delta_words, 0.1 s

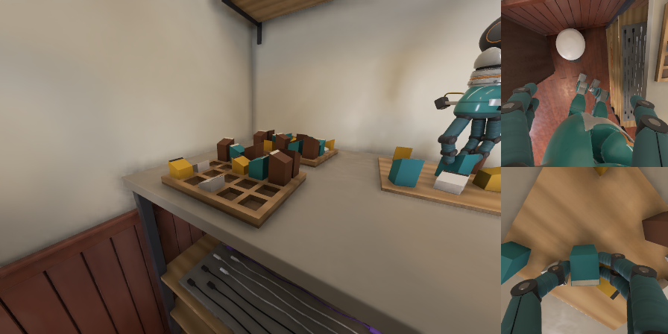R 477 109 368, 1 100 0, 99 -1 15, 34, tips 0 -25 145, 12 25 147, -12 25 147. L -236 -89 15, -1 100 1, 71 0 70, 126, tips 0 75 145, 12 -74 147, -12 -74 147. Base. Head -26 20. Camera 977, 0 34 94, 100 0 0

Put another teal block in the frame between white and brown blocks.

R left 2 up 33 close 15t500510498i500492498m500492498 L right 0 B500500500
